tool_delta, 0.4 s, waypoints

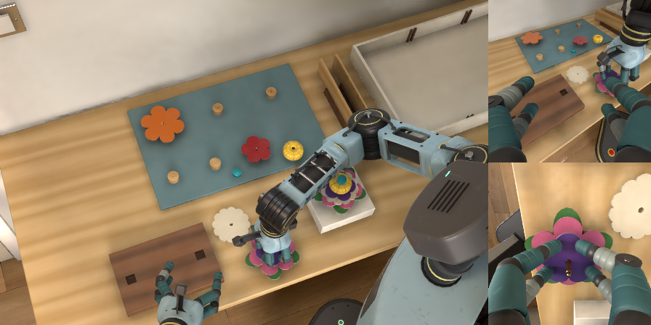R 94 1415 514, -2 100 -1, -36 0 93, 14, tips 19 -16 129, 19 14 129, -19 27 131, -19 -29 131. L -70 1266 393, 18 50 85, 98 0 -21, 81, tips 19 49 131, 19 -49 131, -19 -49 131, -19 49 131. Base. Camera 1476, 2 89 46, 100 -3 0

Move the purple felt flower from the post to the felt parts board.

R501500479500500500486t500511496i500482492m500475491r500525492 L500500500500500500501t500499500i500500500m500500501r500498501 B500500500
